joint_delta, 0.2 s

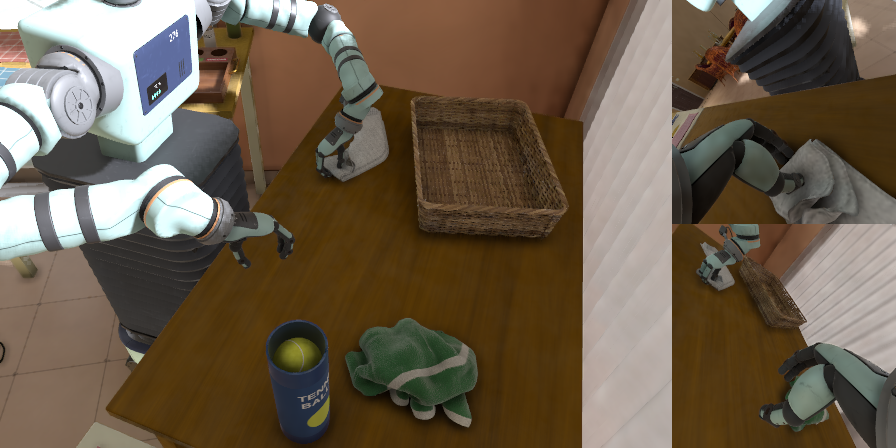R joints 14 94 -8 126 105 -50 12, 430 -299 950, 7 6 -100, 77 64 9, 44, tips 13 11 104, 18 68 105, 4 68 106. L joints 60 52 -63 102 122 -89 -48, 408 135 797, 9 11 -99, 63 77 14, 23, tips 13 -20 105, 18 -55 105, 4 -55 105. Torso joints 215. Base. Camera 686 -743 1514, -21 68 -70, 96 29 0

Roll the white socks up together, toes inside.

R500500500500500500500501t500500500 L499501501496502499495492t500495500i500504500m500504500 B500500500
